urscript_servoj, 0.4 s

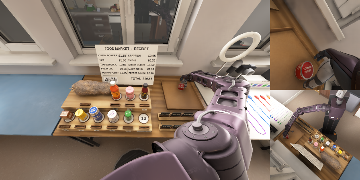R joints 42 78 -73 53 86 -23 2, 401 -662 69, -9 -19 -98, 91 -41 0, 71, tips 13 -2 104, 20 81 105, 5 81 105, -9 34 55, -18 32 50. Torso joints 722. Base. Head -28 51. Camera 118 -40 638, 56 -29 -77, -47 -88 0
servoj([0.7344, 1.3616, -1.2783, 0.9199, 1.5081, -0.4000, 0.0400])
rq_move(30)
set_thumb([0.013, -0.002, 0.104])
set_index([0.020, 0.081, 0.105])
set_middle([0.005, 0.081, 0.105])
set_ring([-0.009, 0.034, 0.055])
set_little([-0.018, 0.032, 0.050])
set_torso([0.722])
set_base([0.000, 0.000, 0.0000])
set_head([-0.4860, 0.8821])

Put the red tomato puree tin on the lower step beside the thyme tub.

servoj([0.6946, 1.2974, -1.2647, 0.8277, 1.5843, -0.3619, -0.0475])
rq_move(93)
set_thumb([0.013, 0.011, 0.104])
set_index([0.020, 0.069, 0.105])
set_middle([0.005, 0.069, 0.105])
set_base([0.000, 0.000, -0.0001])
set_head([-0.4848, 0.8820])
